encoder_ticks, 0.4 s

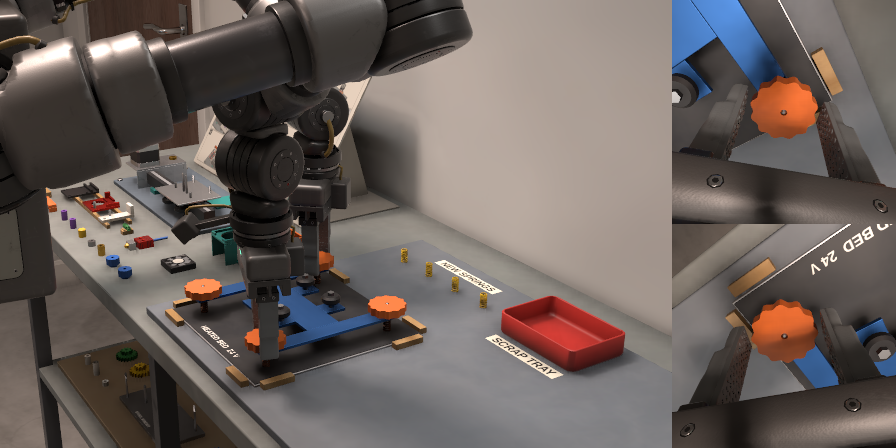R joints 105 10 -117 130 -62 -3 39, 367 -101 916, 0 0 -100, 22 98 0, 55. L joints 109 6 -128 99 -52 13 -35, 513 90 915, 0 0 -100, 59 81 0, 55. Torso joints 740. Camera 15 -1104 1456, 38 85 -36, 91 -41 -1
3246,2157,722,3526,1342,2015,2488,55,3286,2118,595,3175,1455,2198,1650,55,740

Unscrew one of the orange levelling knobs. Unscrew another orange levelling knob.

3242,2159,727,3526,1336,2013,3084,55,3290,2114,589,3176,1461,2197,1061,55,740
